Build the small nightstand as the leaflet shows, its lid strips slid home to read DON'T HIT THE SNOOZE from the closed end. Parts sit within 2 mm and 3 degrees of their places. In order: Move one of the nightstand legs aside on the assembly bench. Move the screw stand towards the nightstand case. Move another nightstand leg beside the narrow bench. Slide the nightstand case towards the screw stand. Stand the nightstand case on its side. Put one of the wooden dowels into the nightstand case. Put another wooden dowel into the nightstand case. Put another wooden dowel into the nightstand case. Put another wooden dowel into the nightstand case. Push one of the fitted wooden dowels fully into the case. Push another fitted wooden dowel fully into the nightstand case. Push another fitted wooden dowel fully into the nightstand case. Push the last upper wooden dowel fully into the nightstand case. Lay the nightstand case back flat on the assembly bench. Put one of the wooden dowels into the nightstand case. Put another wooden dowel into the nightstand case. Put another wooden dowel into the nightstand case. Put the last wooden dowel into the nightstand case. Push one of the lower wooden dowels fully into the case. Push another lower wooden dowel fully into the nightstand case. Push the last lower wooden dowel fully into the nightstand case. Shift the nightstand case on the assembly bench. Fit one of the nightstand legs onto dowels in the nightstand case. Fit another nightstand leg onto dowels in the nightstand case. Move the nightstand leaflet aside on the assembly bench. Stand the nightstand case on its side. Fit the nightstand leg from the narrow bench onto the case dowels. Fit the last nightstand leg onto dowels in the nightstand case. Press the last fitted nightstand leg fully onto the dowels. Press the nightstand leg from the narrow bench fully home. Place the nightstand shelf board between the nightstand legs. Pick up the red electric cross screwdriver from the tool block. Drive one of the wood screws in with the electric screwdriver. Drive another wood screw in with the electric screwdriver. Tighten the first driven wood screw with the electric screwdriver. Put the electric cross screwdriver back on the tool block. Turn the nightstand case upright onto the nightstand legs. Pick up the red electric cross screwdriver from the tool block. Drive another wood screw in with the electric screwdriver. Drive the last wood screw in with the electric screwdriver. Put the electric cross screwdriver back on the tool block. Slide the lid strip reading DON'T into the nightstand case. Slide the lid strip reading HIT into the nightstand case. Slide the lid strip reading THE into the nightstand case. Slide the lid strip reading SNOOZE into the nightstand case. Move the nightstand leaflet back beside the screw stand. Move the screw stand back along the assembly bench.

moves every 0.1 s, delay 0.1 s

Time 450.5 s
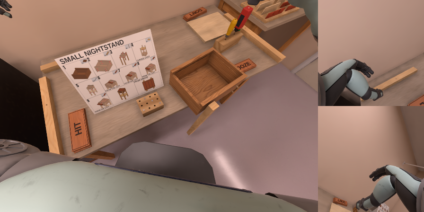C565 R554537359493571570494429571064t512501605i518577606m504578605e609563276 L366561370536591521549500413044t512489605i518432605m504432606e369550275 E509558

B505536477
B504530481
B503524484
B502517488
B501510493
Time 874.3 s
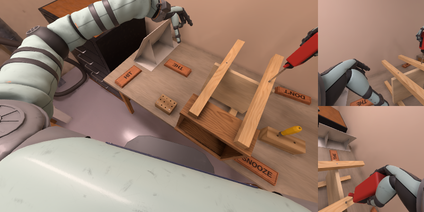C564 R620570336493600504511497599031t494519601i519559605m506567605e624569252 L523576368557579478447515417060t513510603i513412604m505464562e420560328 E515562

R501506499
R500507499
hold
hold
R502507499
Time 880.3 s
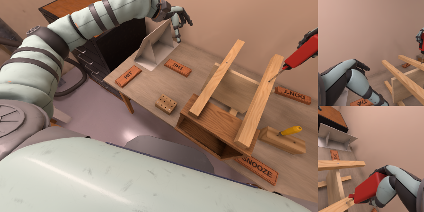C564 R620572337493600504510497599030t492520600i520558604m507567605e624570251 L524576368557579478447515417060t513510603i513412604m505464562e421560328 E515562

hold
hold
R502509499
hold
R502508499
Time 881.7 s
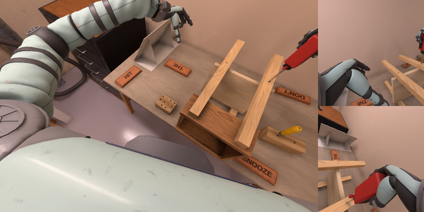C564 R620572337493600504509497600029t491520600i520558604m507567605e625570251 L524576368557579478447515417060t513510603i513412604m505464562e421560328 E515562

R502508499
hold
hold
hold
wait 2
R503509499
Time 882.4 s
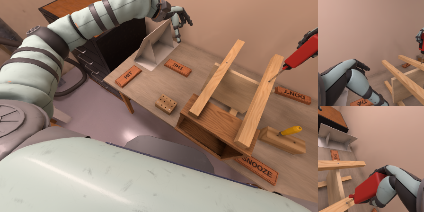C564 R619572337493600504510497599029t491520600i520558604m507567605e624570251 L524576368557579478447515417060t513510603i513412604m505464562e421560328 E515562

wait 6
R502508499
hold
hold
R503509499
hold
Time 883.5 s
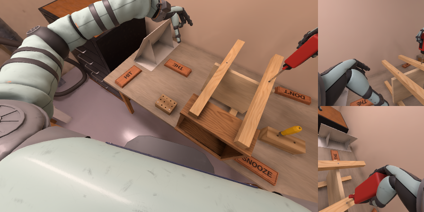C564 R619572337493600504509497600029t491520600i520558604m507567605e624570251 L524576368557579478447515417060t513510603i513412604m505464562e421560328 E515562

hold
R503508499
hold
hold
R502509499
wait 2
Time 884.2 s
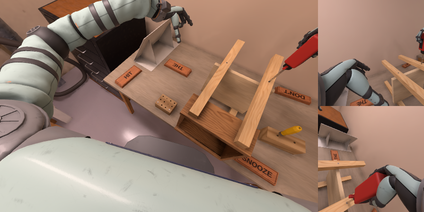C564 R619572337493600504509497599029t491520600i520558604m507567605e625570251 L524576368557579478447515417060t513510603i513412604m505464562e421560328 E515562

R503508500
hold
R503509499
hold
hold
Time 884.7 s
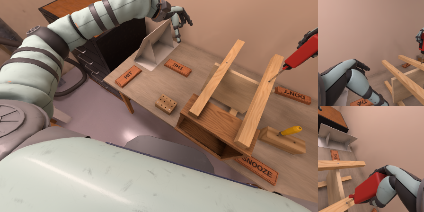C564 R620572337493600504509497600029t491520600i520558604m507567605e625570251 L524576368557579478447515417060t513510603i513412604m505464562e421560328 E515562

hold
hold
hold
hold
R501499499
R500489499
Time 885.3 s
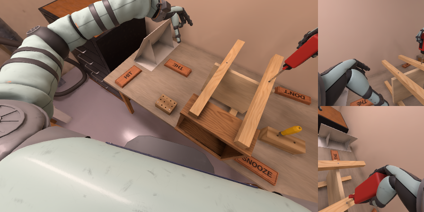C564 R620572337493600504509497600029t491520600i520558604m507567605e625570251 L524576368557579478447515417060t513510603i513412604m505464562e421560328 E515562

R499481499
R497477498t519540483i497476491m498482495
R497482497500501500500
R497491497
Rt515541483i498474490
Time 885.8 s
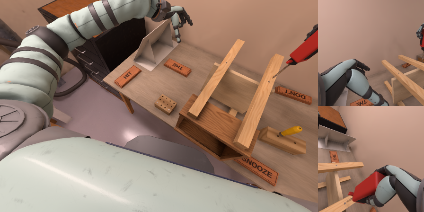C564 R618565336493600503511498599033t497518602i519561605m505567605e624564252 L523576367557579478447515417060t513510603i513412604m505464562e419559327 E515562

L499499499
Rt514540483
hold
hold
R498498499
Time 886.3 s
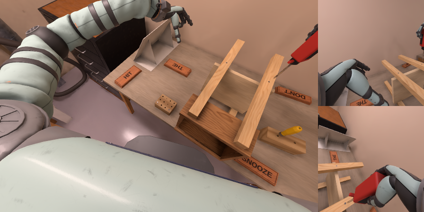C564 R618565336492600503512498599032t494519601i518561605m505567605e625564252 L523576367557579478447515417060t513510603i513412604m505464562e419559327 E515562

Rt516539484
hold
hold
Rt517538485m500482495
hold
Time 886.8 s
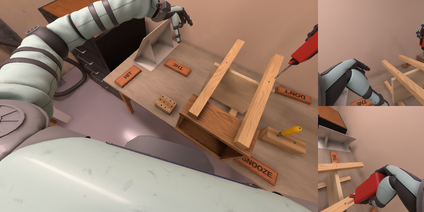C564 R618565336492600503512498599030t491520600i518560605m505567605e625564252 L523576367557579478447515417060t513510603i513412604m505464562e419559327 E515562

hold
hold
hold
R498496498
hold
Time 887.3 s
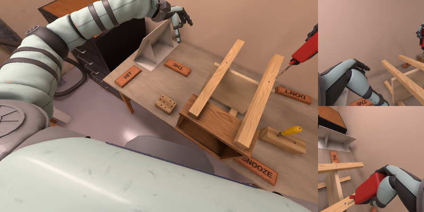C564 R618565336492600503512498599029t489520599i518559605m506567605e625564252 L523576367557579478447515417060t513510603i513412604m505464562e419559327 E515562

hold
hold
Rt517532491i500481493m499485496
Rt516527494i500484495m499486497
Rt514524496i499487496m498488498
Rt513522496i498489497
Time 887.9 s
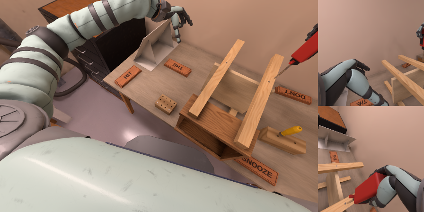C564 R618565336492600503512498599030t491519600i519559605m506567606e625564252 L523576367557579478447515417060t513510603i513412604m505464562e419559327 E515562

Rt511521497i499490498m498489498
Rt510520497m499490498
Rt510520497i499490497 E498499
E484496
Rm500491498 E458489
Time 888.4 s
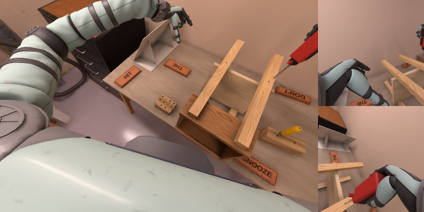C564 R618565337492600503511498599033t494517602i519560605m505567606e625564253 L522576367557579478447515416060t513510603i513412604m505464562e419559327 E515562

E425480
E394472
E370466
E358463
E358463
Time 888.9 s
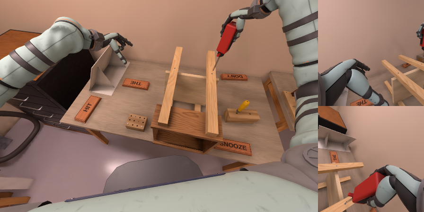C556 R555568379492600499463498593033t495517602i519560605m506567606e601567308 L457578361560579507493515401060t513510603i513412604m505464562e384562277 E487555

E370466
E393472
E426480
hold
hold
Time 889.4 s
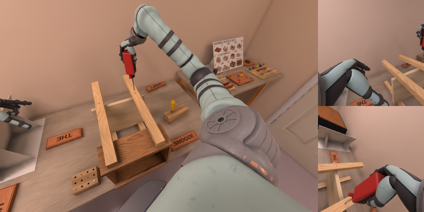C547 R461571383494600494417498555033t495517602i519560605m506567606e539570350 L390581313545579540550515415060t513510603i513412604m505464562e379565202 E452545

hold
hold
hold
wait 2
R507499513502505500500i499490498
R513501529504511499500e500503499
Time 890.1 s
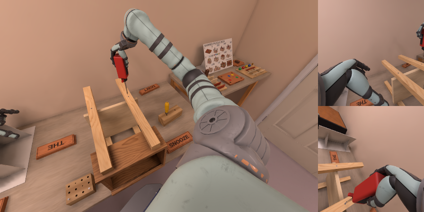C546 R456571382494600495415498553033t495517602i519560605m506567606e535570352 L387582309544579542553515416060t513510603i513412604m505464562e380565198 E450545

R517503538506515499500
R519504541507517499500t508519497i499491498
R519505539507518499500m499492498
R518505536507518500500
R518506533507518501500
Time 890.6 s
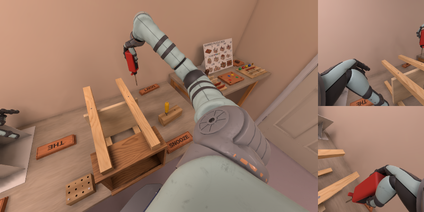C546 R465575404496600506435493575034t496517602i520561605m506567606e536571351 L387582309544579542553515416060t513510603i513412604m505464562e380565197 E450545

R518506530507518501500
R517507527506518501500
R516508525506518501500
R516508522506518502500
R516509518506518502500
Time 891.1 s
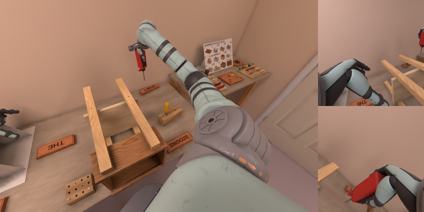C546 R475581422497598518466482592034t497517602i520561605m506567606e538573351 L387582309544579542553515416060t513510603i513412604m505464562e380565197 E450545

R515509515505518502500
R515509513505518503500
R515510511505518504500
R515511508504518504500
R515511506503518503500
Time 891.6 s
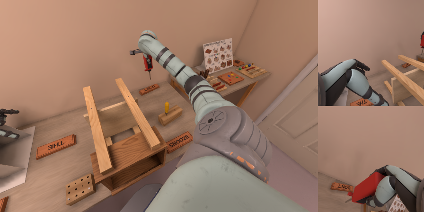C546 R483587430498597526497474596034t497517602i520561605m506567606e538576350 L387582309544579542553515416060t513510603i513412604m505464562e380565197 E450545

R515511504503518503500
R515511502503518504500
R515511500503518504500
R514512498502518504500
R515512496502518505500
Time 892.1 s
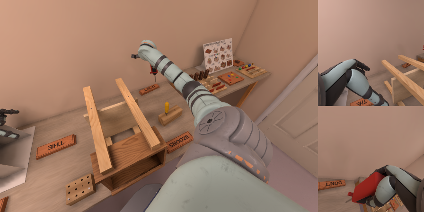C546 R491595432501595531532471590034t497517602i520561605m506567606e536581348 L387582309544579542553515416060t513510603i513412604m505464562e380565197 E450545

R515512495501518505500
R516512494501518504500
R516512493501518504500
R516512491500518505500
R517513490499518505500
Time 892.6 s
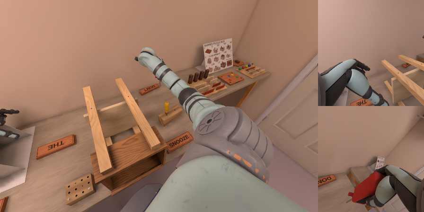C546 R501604430502595531566475571034t497517602i520561605m506567606e532589344 L387582309544579542553515416060t513510603i513412604m505464562e380565197 E450545

R518513490499518504500
R518512490499518504500
R518511489498517504500
R519512488498517504500e495505497
R520511488498518504500
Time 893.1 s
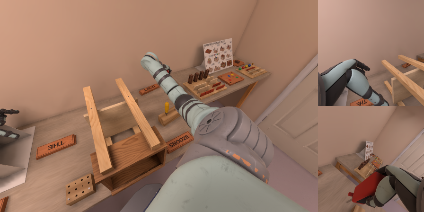C546 R510612425504596528586482549034t497517602i520561605m506567606e529594341 L387582309544579542553515416060t513510603i513412604m505464562e380565197 E450545

R521511488497518504500
R522511488496518504500
R522511489496518503500
R523511489496518503500
R524510489495517503500
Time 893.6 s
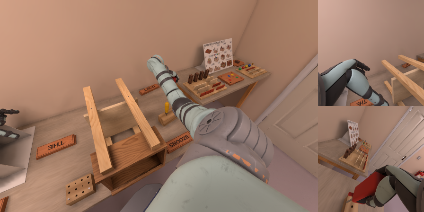C546 R522620420505598520598491517034t497517602i520561605m506567606e526596340 L387582309544579542553515416060t513510603i513412604m505464562e380565198 E450545

R524510490495516503500
R519514492496513502500
R514518494497509501500
R507517496499505500500
R502513497
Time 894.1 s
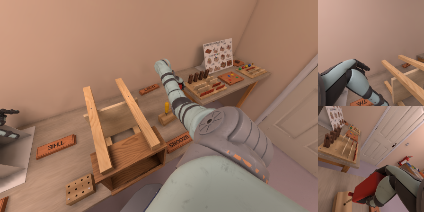C546 R532630416504599512600496494034t497517602i520561605m506567606e525596340 L387582309544579542553515416060t513510603i513412604m505464562e379565197 E450545

R500506498
R500499498500500500500
hold
hold
hold
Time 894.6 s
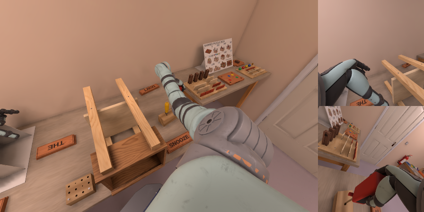C546 R532633416505599512600496493034t497517602i520561605m506567606e526596340 L387582309544579542553515416060t513510603i513412604m505464562e380565197 E450545

hold
hold
hold
R499496498
hold
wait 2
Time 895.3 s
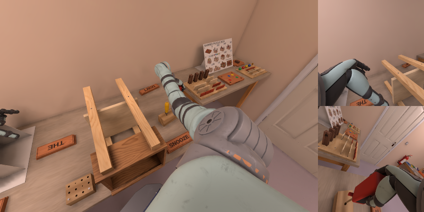C546 R532633416505599512600496493034t497517602i520561605m506567606e525596340 L387582309544579542553515416060t513510603i513412604m505464562e380565197 E450545

R501496499
R501496500
R500496500
R500495500
hold
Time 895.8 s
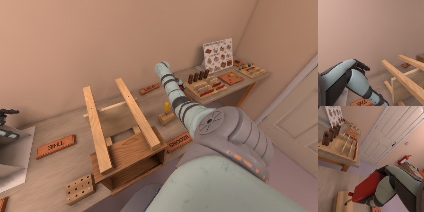C546 R532633417505599512600496493034t497517602i520561605m506567606e525595340 L387582309544579542553515416060t513510603i513412604m505464562e379565197 E450545

hold
hold
hold
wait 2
R499500497499495500500
R499503496499491500500
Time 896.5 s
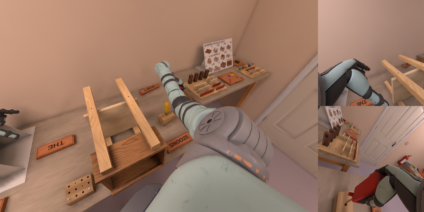C546 R532633417505599512600496493034t497517602i520561605m506567606e525595341 L387582309544579542553515416060t513510603i513412604m505464562e379565197 E450545

R501503496499490500500
R501501496500491501500
R500499497500495501500
hold
hold
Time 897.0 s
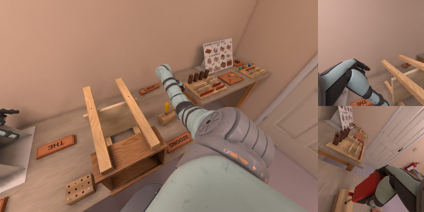C546 R532635416502599511600497508034t497517602i520561605m506567606e529599338 L387582309544579542553515416060t513510603i513412604m505464562e379565198 E450545

R500497498
hold
hold
hold
R501501498
R501506499500500499500
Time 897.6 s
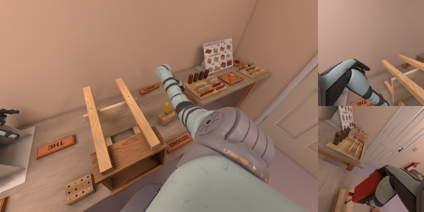C546 R532636416502599511600497508034t497517602i520561605m506567606e530600337 L387582309544579542553515416060t513510603i513412604m505464562e379565198 E450545

R501507499
R500507498
R500509498
R500511498
R500513498
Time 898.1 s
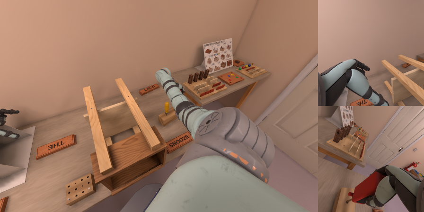C546 R532642416503599510600496508034t497517602i520561605m506567606e530600337 L387582309544579542553515416060t513510603i513412604m505464562e380565197 E450545

R500514498
R500514498
R500514498
R500510498
R500505498
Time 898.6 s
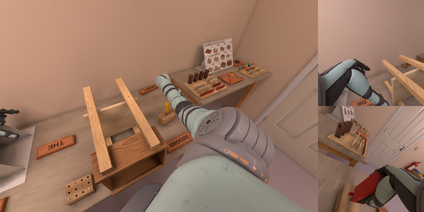C546 R532652416503599510600496508034t497517602i520561605m506567606e529599338 L387582309544579542553515416060t513510603i513412604m505464562e379565197 E450545

hold
hold
hold
R500498498t503510499i500496499m500496499
Rt499500500i500499500m500499500
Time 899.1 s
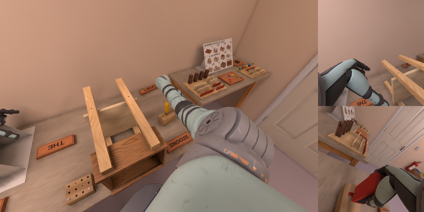C546 R532653416503599511600496508034t497517602i520561605m506567606e529599338 L387582309544579542553515416060t513510603i513412604m505464562e379565197 E450545

Rt500499500i500501500m500501500
Rt500499500i500502500m500502500
Rt501498500i500502500m500502500
Rt500497500i500502500m500503500
Rt506491501i499508500m499507500
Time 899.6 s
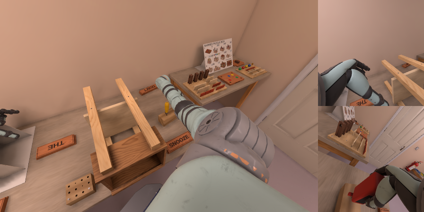C546 R532653416503599511600496508039t497514602i520564606m506570606e529599338 L387582309544579542553515416060t513510603i513412604m505464562e380565198 E450545

Rt510488502i499512500m499510500
Rt512491502i498510500m498506499
Rt509496501m499501499
Rt506499500m499498499
hold
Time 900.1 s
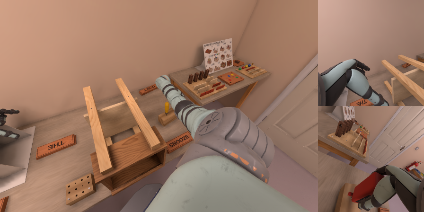C546 R532653416503599511600496508060t510503604i518576606m504577605e529599338 L387582309544579542553515416060t513510603i513412604m505464562e380565198 E450545

Rt502500500
hold
Rt501500500
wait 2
Lm500500501
Li502499500m500499510
Li503499500m499491527
Li504499500m498467539
Li503500500m499450531
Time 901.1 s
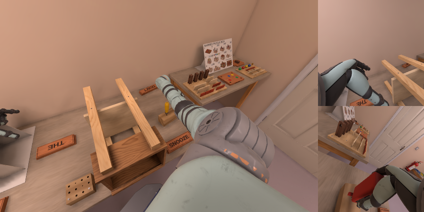C546 R532653416503599511600496508060t512503604i518576606m504576605e529599338 L387582309544579542553515416061t513510603i514411604m505463575e380565198 E450545

Li502500500m500462515
Lm500478501
Lm500490499
hold
R500494498t500506500i500496500m500495500
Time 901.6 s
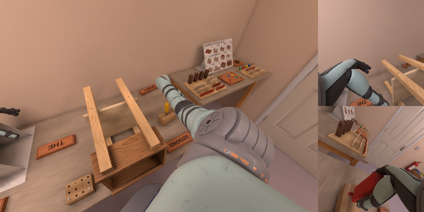C546 R532653416503599511600496508060t512503604i518576606m504576605e529599338 L387582309544579542553515416081t513510603i518411604m503413605e380565198 E450545

R500489498i500491500
R501482498i500496500m500495500
R501473499t500505500i500496500m500495500
R501465499t501500500i500500499m500498500
R501457499t501506500i500496500m500499500
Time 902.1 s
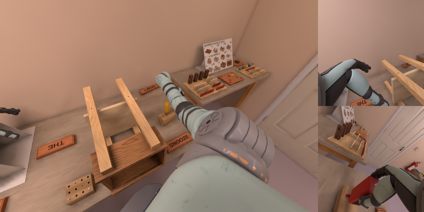C546 R532644416503599511600496508047t512509604i518569606m504570605e529600337 L387582309544579542553515416081t513510603i518411604m503411605e380565198 E450545

R500452498t501513499i500492499m500497500
R500452498t501520497i500487498m500493499e494493506
R500458499t499498500i500501500m500498500
R500465499t499491501
R500476498
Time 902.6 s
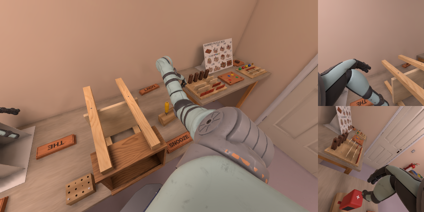C546 R532620416503599511600496508031t513520604i518562605m504565605e526597340 L387581309544579542553515416081t513510603i518411604m503411605e380565198 E450545

R500489498
hold
hold
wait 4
R500499499
hold
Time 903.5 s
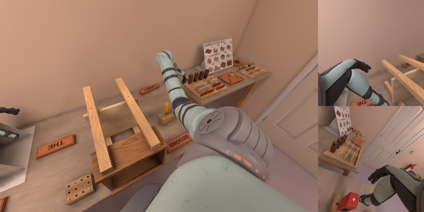C546 R532617416503599511600496508041t512512605i518566605m504567605e525596340 L387581309544579542553515416081t513510603i518411604m503411605e380565198 E450545

hold
hold
R501495498e495497499 L501496498
R501488498e484491497 L501489498e501492501
R500480499e476482495 L500481498e502484501
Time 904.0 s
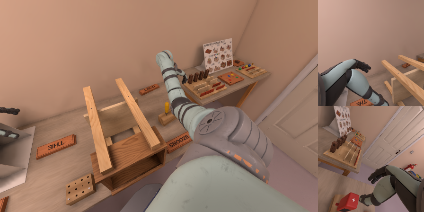C546 R532616416503599510600496508041t512512605i518566605m504567605e525596340 L387581309544579542553515416081t513510603i518411604m503411605e379565198 E450545

R499475498e474475495 L500475498e502478502
R499474498e476472496 L500474498e502477502
R500478498e481473496 L500478498e502480501
R501480498e484474497 L500480499e502481501
R500480499e484473497 L500481499e502482501
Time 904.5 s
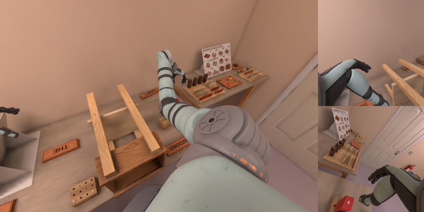C546 R531615418503599511600496508041t512512605i518566605m504567605e511595339 L386580310544579542553515416081t513510603i518411604m503411605e379565199 E450545

R500486499e485475497 L501487499e502485501
Re488484497
hold
hold
hold
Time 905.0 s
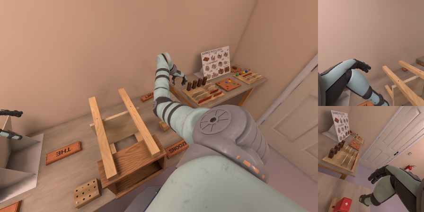C545 R531618418503599510600496508041t512512605i518566605m504567605e504592338 L385583310544579542553515416081t513510603i518411604m503411605e379566199 E450545

hold
B499500499
B493499490
L501497498 B483497474
B472495457
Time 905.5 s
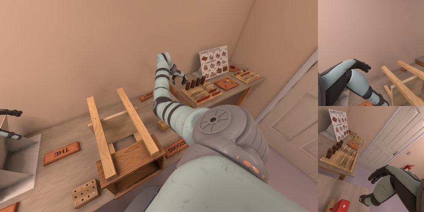C546 R531617418504599510600495508041t512512605i518566605m504567605e504592338 L386583310544579542553514416081t513510603i518411604m503411605e381565198 E450545

B463493445
B458492437
B456492434
B458493437
B463494444
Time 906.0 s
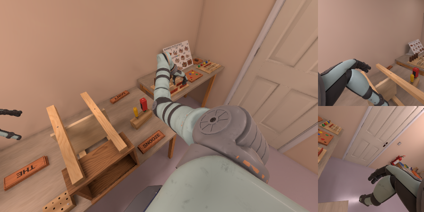C546 R531617417503599511600496508041t512512605i518566605m504567605e498592338 L385581310544580542553515416081t513510603i518411604m503410605e376565196 E450545

R492496498 B472495457
B482497473
B493499489
hold
hold
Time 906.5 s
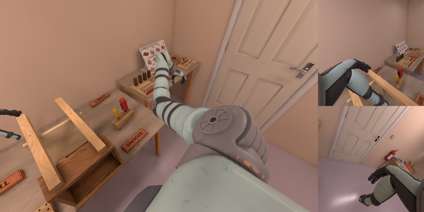C545 R529616418503599511600496508041t512512605i518566605m504567605e502592339 L384581311544579542553515417081t513510603i518411604m503410605e377566201 E450545

hold
hold
hold
hold
hold
